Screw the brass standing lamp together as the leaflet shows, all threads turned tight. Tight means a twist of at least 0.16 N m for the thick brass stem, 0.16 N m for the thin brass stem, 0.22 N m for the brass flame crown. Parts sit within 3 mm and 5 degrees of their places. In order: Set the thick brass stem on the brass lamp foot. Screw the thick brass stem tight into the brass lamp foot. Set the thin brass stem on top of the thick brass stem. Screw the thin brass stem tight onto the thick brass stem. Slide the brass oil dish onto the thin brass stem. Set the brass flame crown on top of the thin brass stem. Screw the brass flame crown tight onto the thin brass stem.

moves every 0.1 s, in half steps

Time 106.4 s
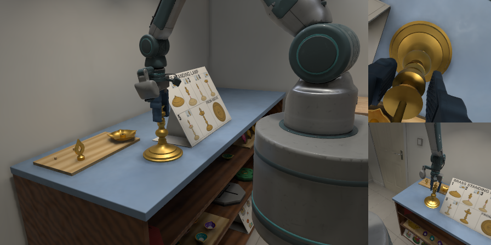C518 R475577498499600500472500404042e524440461

R524496496501382497500
R522498500500382498500
R522498505500382500500
R520498509500382500500
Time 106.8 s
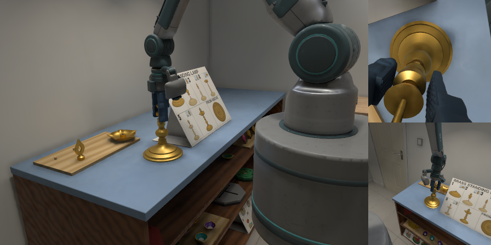C518 R479577498500600500544500410042e526439461

R518496513503382499500
R515498517501382498500
R510498518502382499500
R506498520502382499500
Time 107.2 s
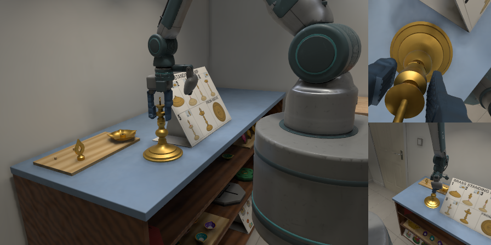C518 R482577502500600500599500483042e527439463

R499496519502388499500
R495498514500396500500
R493498509500426500500
R497498503500466500500
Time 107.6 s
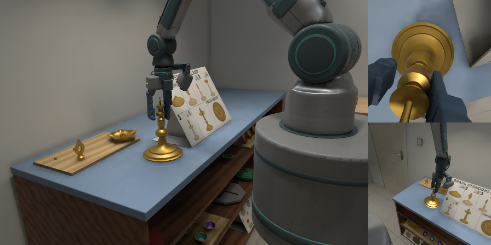C518 R480577505500600500590500544042e527440464

R501498498502492501500
hold
hold
R501498498500500500486
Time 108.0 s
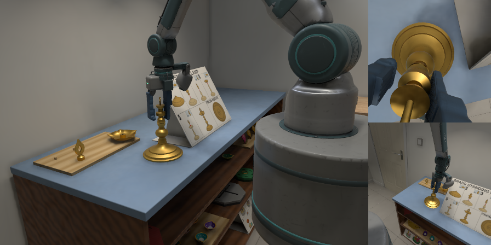C518 R480577505500600501589500545042e527440464

hold
hold
hold
R503496499500502500500
R504496497500524500496
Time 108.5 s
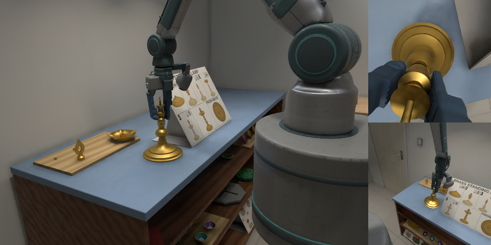C518 R480577505500600500589500545031e527440464

R504498493498558499500
R503498488497588501500
R503496484499606502500
R500496484500616502500
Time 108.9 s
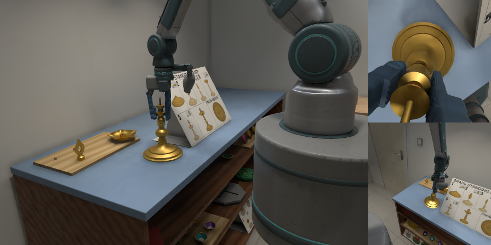C518 R481577502500600500600500492031e527440463

R497496484498618500500
R493496485498616501500
R491496487498616501500
R488496489498616501500
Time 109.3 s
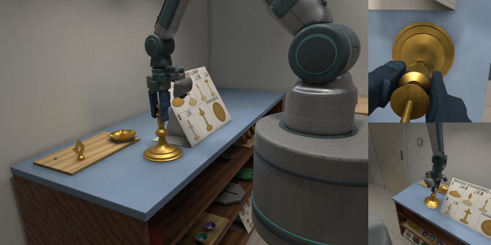C518 R479577500500600500562500421031e526439462

R488496493499618502500
R487496496499618502500
R486496499500616502500
R486496502500616502500
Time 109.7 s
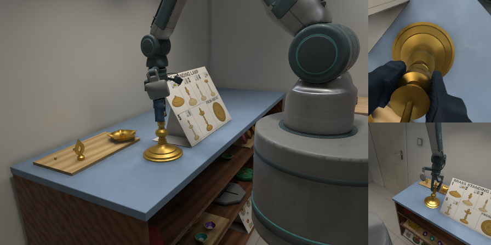C518 R476577499500600500483500401031e524440461

R487496504500616502500
R490496506499616503500
R492496510499616503500
R494496511500618503500
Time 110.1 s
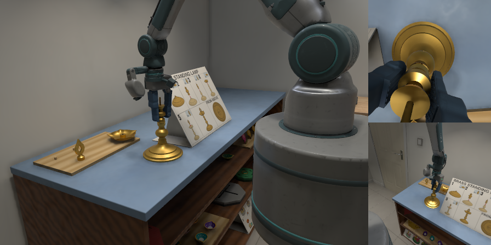C518 R473578501500600500416500445031e523442462

R497496512499618502500
R499496513499610502500
R502496511500600502500
R502496508502572502500
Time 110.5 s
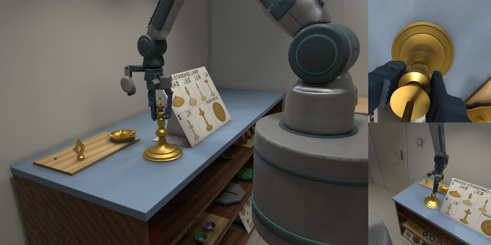C518 R473578504500600500402500520031e523443464

R502496502502534502500
hold
R501496497500500500500
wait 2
R500496496500500500511
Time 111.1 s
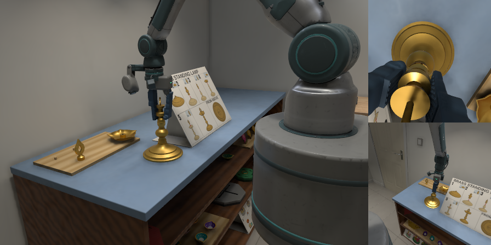C518 R473578505500600501406500535031e523443464

hold
R500496496500496500500
R498498494500472500500
R495498491500442500500
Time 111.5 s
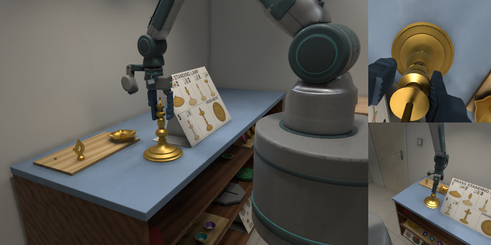C518 R473577504500600501405500533042e523443464

R494498485500412500500
R497498480500392500500
R504498480500384500500
R510496480500382500500
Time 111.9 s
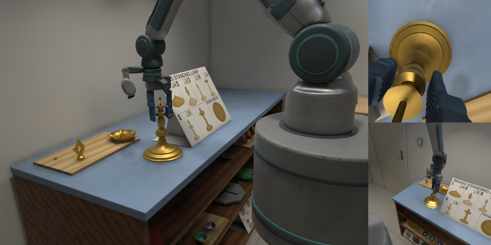C518 R472578501500600501409500459042e522442462

R517496481500382500500
R519498484500382500500
R520498490500382500500
R522498494500382500500
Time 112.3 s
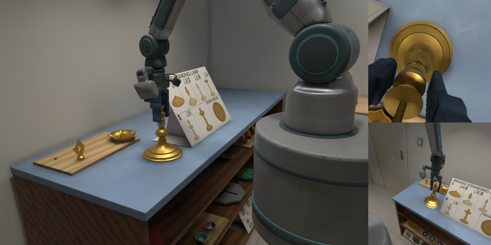C518 R475577498499600500470500405042e524440461

R525498498500382500500
R524498504502382500500
R521498506502382498500
R520498511501382498500
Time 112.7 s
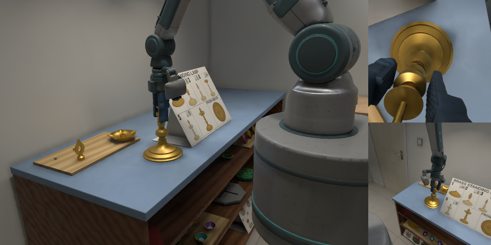C518 R479578498499600500551500414042e526439461

R515496514501382498500
R514496518501382499500
R508496519502382499500
R504498520500382500500
